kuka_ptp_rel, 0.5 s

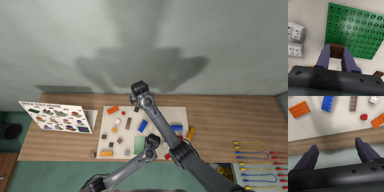R joints 17 -10 -33 85 7 -105 27, 462 23 1045, 0 0 -100, 0 100 0, 94. L joints -7 -1 -58 82 34 -77 23, 222 -53 853, 0 1 -100, 2 100 1, 31. Torso joints 658. Base. Head 0 68. Camera 217 0 1765, 37 0 -93, 0 -100 0

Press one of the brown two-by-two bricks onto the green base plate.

L: PTP_REL {A1 -0.25, A2 -0.58, A3 0.69, A4 -1.27, A5 -0.62, A6 1.10, A7 0.01}
L: GRIP(0.0)
